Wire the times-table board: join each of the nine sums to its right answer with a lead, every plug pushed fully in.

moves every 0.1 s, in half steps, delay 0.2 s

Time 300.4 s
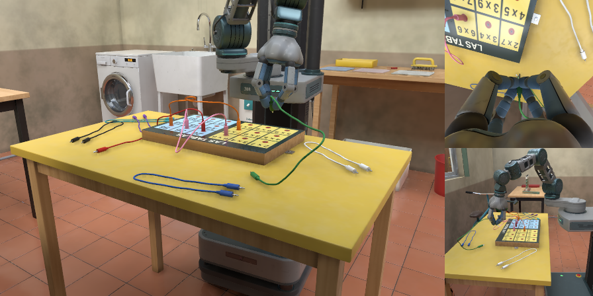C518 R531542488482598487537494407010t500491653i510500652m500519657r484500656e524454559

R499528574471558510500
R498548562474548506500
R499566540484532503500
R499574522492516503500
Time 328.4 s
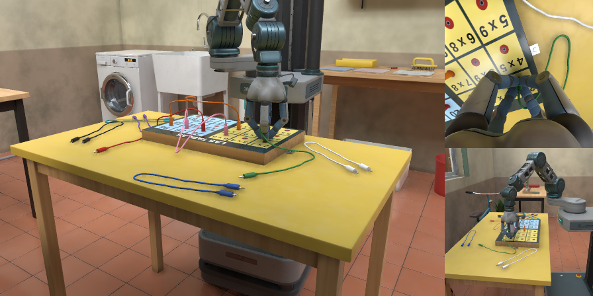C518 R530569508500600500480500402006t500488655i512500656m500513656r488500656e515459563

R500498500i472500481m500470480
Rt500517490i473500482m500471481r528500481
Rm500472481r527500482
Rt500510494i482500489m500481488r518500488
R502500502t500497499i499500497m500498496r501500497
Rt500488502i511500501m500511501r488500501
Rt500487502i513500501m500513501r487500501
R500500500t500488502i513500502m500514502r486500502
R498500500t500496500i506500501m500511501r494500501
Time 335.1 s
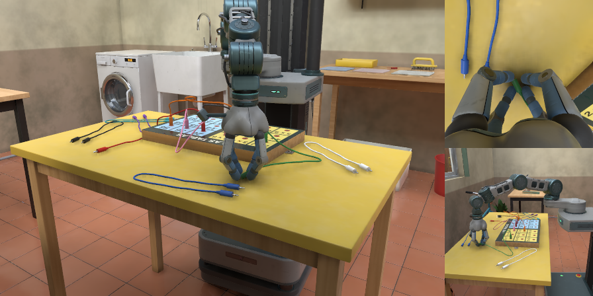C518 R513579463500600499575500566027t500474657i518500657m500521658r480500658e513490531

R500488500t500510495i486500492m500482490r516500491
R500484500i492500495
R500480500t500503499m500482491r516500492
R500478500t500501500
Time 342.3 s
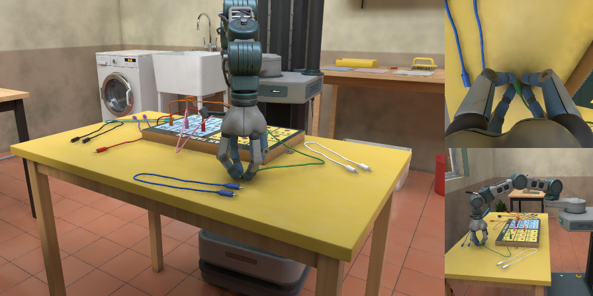C518 R512579463500600500590500545025t500479658i519500658m500522658r478500658e512490531

R500492500i486500492
R500488500t500506497i491500495m500483491
R500484500t500501499i496500498
R500482500t500502499i495500497m500485492
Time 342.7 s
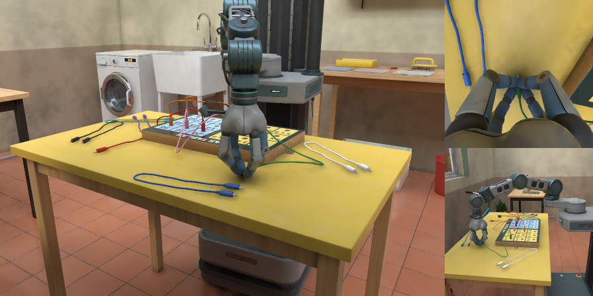C518 R512578463500600500590500545011t500488653i509500652m500518656r482500656e512489531

R500480500
R500480502
R500486502
hold
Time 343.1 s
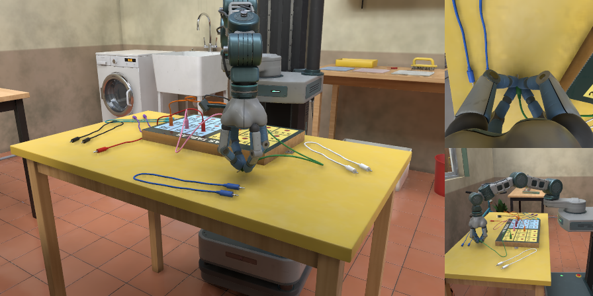C518 R512574463500600500590500545011t500487653i508500651m500518656r482500656e512487532

hold
hold
hold
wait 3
R500494500
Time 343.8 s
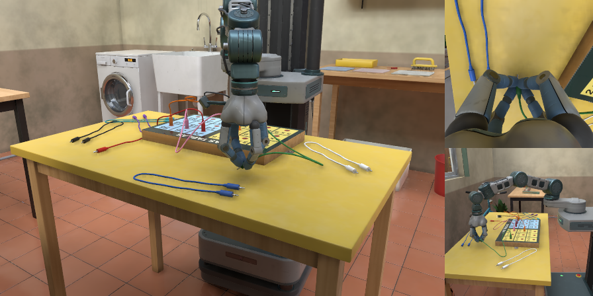C518 R512573463500600500590500545011t500487653i508500651m500518656r482500656e512486532

R500484500
R498462502
R497440510500502500500
R492420535496512498500e479442548
R488412563492520497500
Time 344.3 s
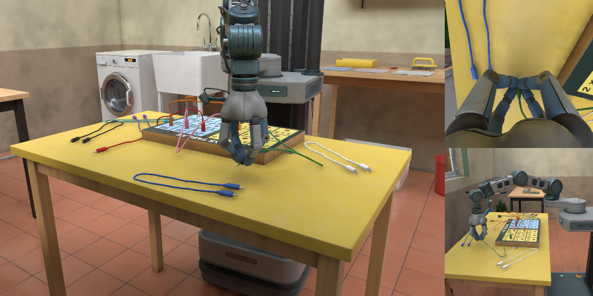C518 R512569463500600500590500545011t500487653i508500651m500518656r482500656e512484533

R480408592488530497500
R479414610488536495500
R480432618487538493500
R478450620487538491500
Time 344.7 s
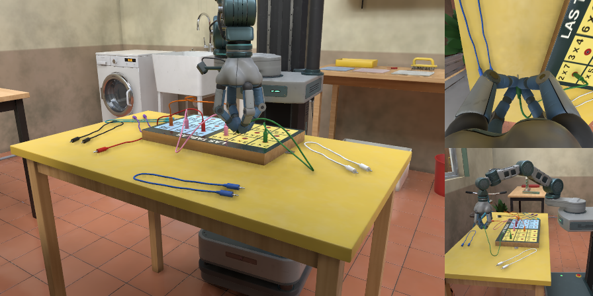C518 R509549478501600492596502528011t500487653i508500651m500518656r482500656e505462556

R478474620487538489500
R478492620487538489500
R478500620487538487500
R480502618487536487500
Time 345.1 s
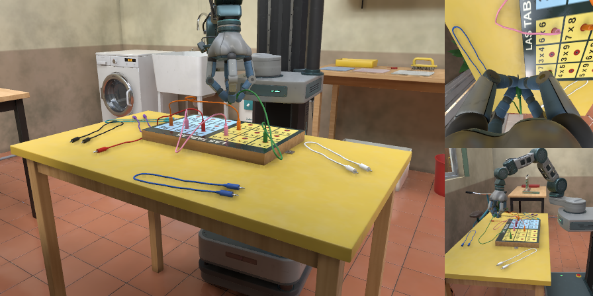C518 R505541499503598482600498504011t500487653i508500651m500518656r482500656e501450578

R480502616487536485500
R478504616487536485500
R478508616489536483500
R480516614489534483500
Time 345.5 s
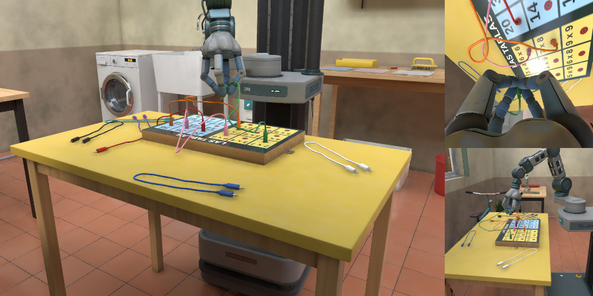C518 R500541524506595470597487478011t500487653i508500651m500518656r482500656e498442605

R485534597491530485500
R487552577493524486500
R491566547495514492500e500516500
R495572522498506496500e496524472
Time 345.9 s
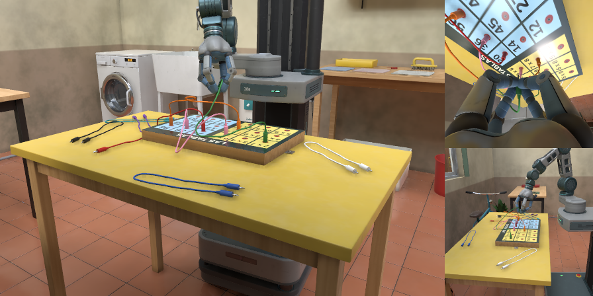C518 R496546549508591459585472455011t500487653i508500651m500518656r482500656e498438628

R499566508
R498556500
R500538500
R500518502
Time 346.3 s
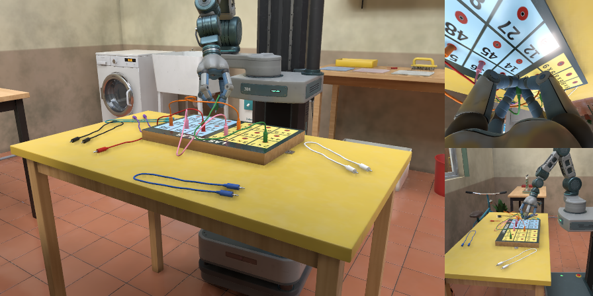C518 R495559554508590457582469451011t500487653i508500651m500518656r482500656e497442623

R500508500
hold
hold
hold
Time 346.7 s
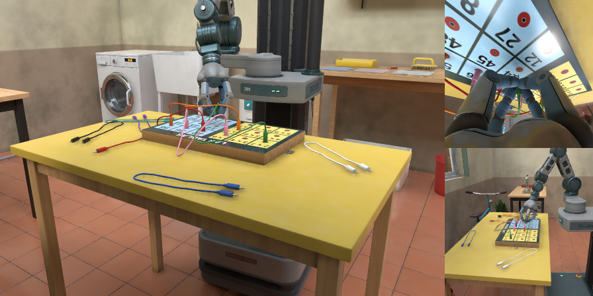C518 R495564554509590457582469451011t500487653i508500651m500517656r482500656e496444618

hold
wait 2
Rt500500501i499500500m500490495r511500494
Rt500494503i508500504m500499499r502500499
hold
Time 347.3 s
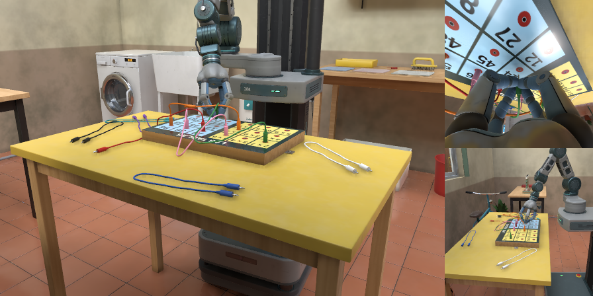C518 R495564553508590457582469451011t500487653i508500651m500517656r482500656e496444618

Rt500497501i504500502m500496498r505500498
R502506502t500504497i494500497m500488494r512500494
R506514506t500508496i488500494m500484492r517500492
R506516504r516500492
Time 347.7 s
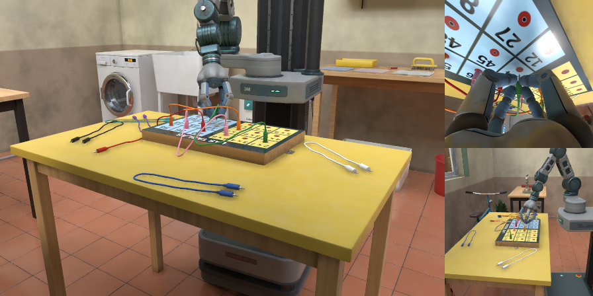C518 R495564553508590457582469451018t500482656i515500655m500519656r481500657e496444618

R504514498i493500496
R502510494
R502510494
R502508494t500497502i503500502m500494498r506500497
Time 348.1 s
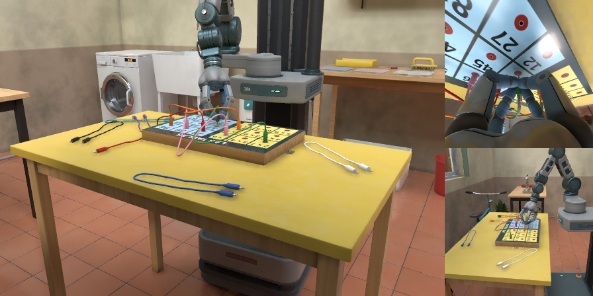C518 R496567554508590457582469451011t500488653i509500652m500518656r482500656e496445616

R502506494t500494503i508500504m500499500r502500499
R502506498t500498501i501500500m500492496r509500496
R500506502t500505497i492500495m500485492r516500492
R498502506508500501500
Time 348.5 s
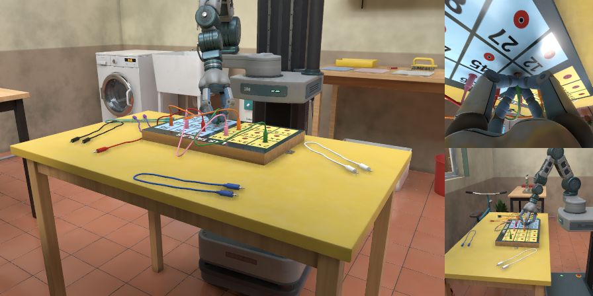C518 R496569552508590457582469451014t500485655i511500653m500518656r481500656e495446613

R498498506518500503500i492500496m500485492
R498496506528500506500t500502499i496500498m500485492r517500491
R497494508537500508500t500502499i495500498m500486493r516500492
R499496508530500506500
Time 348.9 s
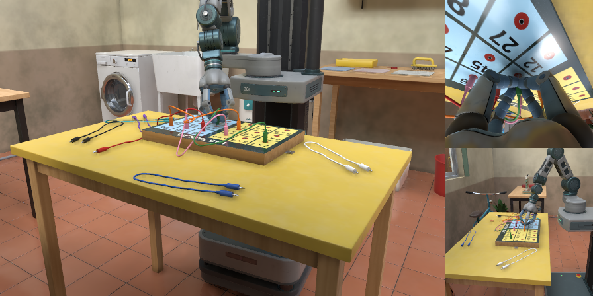C518 R496569553508592462582473450010t500488653i508500651m500517656r481500656e496446613

R498500506516502503500t500503499m500486493
hold
hold
hold
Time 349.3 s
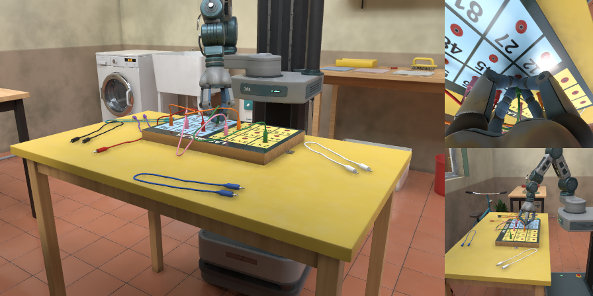C518 R496568554504598480583485446010t500487653i508500652m500516655r482500656e497445609

hold
R498502504516500503500t500499500i501500500m500492496r510500495
R496500504530500506500t500494503i509500504m500501500r502500499
R498502498530500506500
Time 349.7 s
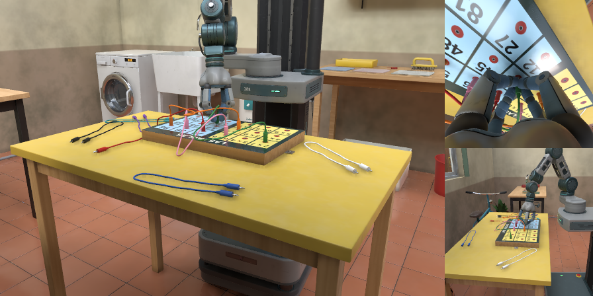C518 R496568554504598480583486446010t500487654i508500652m500516655r482500656e497445609

R498502498522500505500t500498501i504500502m500497499r505500498
R500502500t500505498i494500497m500489495r511500495
R500504502t500508495i488500493m500485492r516500492
R500504502502500500500i489500494m500486493
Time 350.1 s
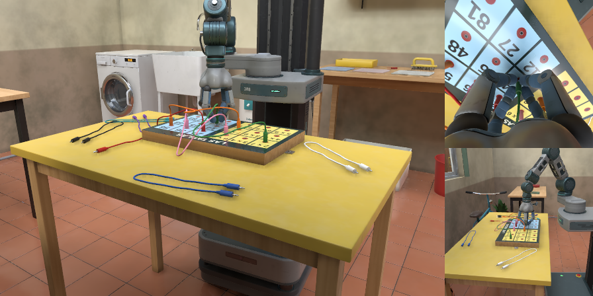C518 R495568555500600498583499444017t500482656i515500655m500518656r482500656e497447601

Rt500504498i493500496
Rt500497502i501500501m500496498r505500498
Rt500500501i497500499m500491496r510500495
Rt500503498i493500496m500487493r514500493
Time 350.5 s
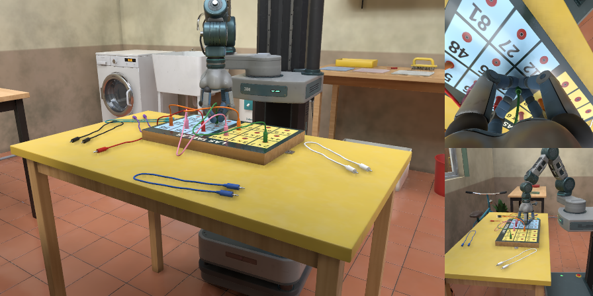C518 R495568555500600500583500444008t500488653i510500652m500515655r484500655e497447600

Rt500504498
hold
Rm500488494
Rt500508495i485500490m500479487r522500486
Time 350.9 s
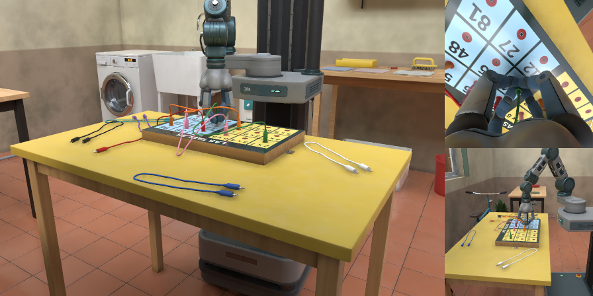C518 R495568555500600500583500444008t500488653i510500653m500515655r484500655e497447600

R500500500t500516489i473500479m500467476r534500475
R502502498t500517488i472500478m500466474r535500473
R502504500t500514490r535500473
R500508502
R500512502t500514491r535500473
R500516502i474500479
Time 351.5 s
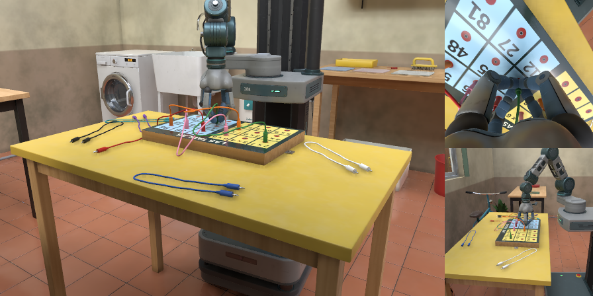C518 R495569555500600500583500444005t500491651i508500652m500514654r484500655e498447600

R500520502r535500474
R500524502m500467475
R500524502t500515490
R500526500
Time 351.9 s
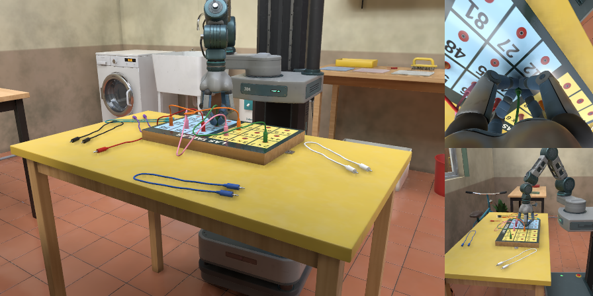C518 R495571555500600500583500444005t500490651i509500652m500514654r485500655e497448598

R500528500
hold
R500528500
R500524502
R498502498500500500500
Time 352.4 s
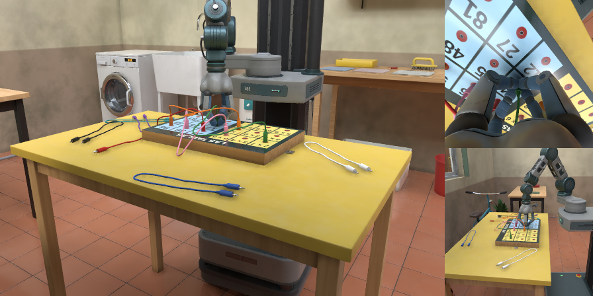C518 R495571555500600499583499444004t500491651i508500651m500514654r485500654e497448598

hold
hold
R500504498
hold
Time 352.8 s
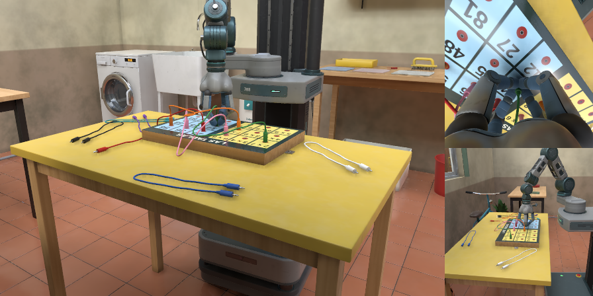C518 R495571555500600498583499444005t500491651i508500651m500514654r485500655e497448599

Rt500514491
R500502498
R500500498t500513491
hold
hold
hold
Rt500514491
R500498500i473500479
hold
R500496498
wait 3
